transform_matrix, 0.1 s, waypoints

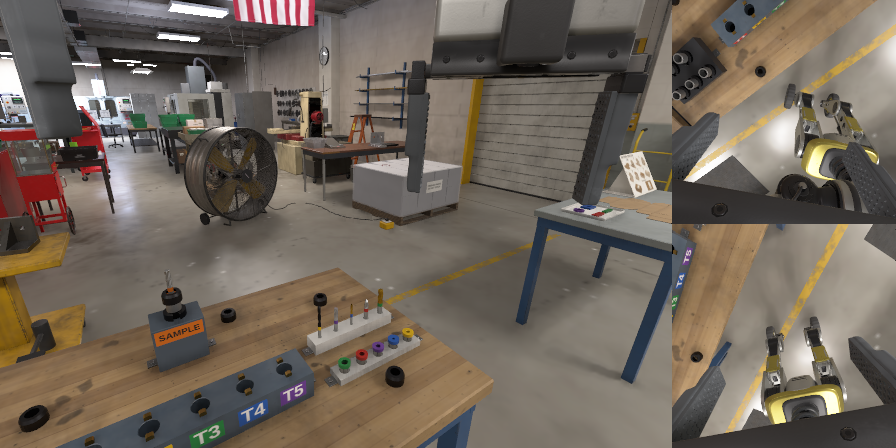R 400 -19 518, 0 0 -100, 0 -100 0, 110. L 269 298 567, 0 0 -100, 0 -100 0, 110. Base. Head 17 20. Camera 126 27 573, 90 27 -34, 29 -96 0
right matrix: 1.000 0.000 0.003 0.400 0.000 -1.000 0.001 -0.019 0.003 -0.001 -1.000 0.518; gripper: 0.110
left matrix: 1.000 0.000 0.004 0.269 0.000 -1.000 0.001 0.298 0.004 -0.001 -1.000 0.567; gripper: 0.110
base: 0.000 0.000 0.000
head: 0.294 0.351

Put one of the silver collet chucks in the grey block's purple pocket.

right matrix: 1.000 0.000 0.001 0.402 0.000 -1.000 0.001 -0.018 0.001 -0.001 -1.000 0.517
left matrix: 1.000 0.000 0.001 0.272 0.000 -1.000 0.000 0.298 0.001 0.000 -1.000 0.565
base: 0.031 0.001 0.105
